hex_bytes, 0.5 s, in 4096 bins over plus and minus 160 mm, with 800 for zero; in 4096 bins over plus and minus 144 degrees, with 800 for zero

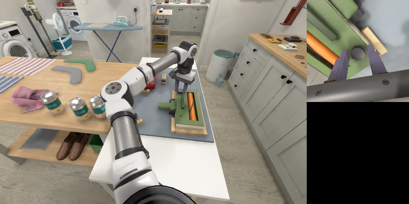R 148 435 559, 0 100 0, -81 0 59, 35. Base. Camera 515, 0 68 73, 100 0 0

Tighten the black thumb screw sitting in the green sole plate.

8078088078017FE492B4E800800800
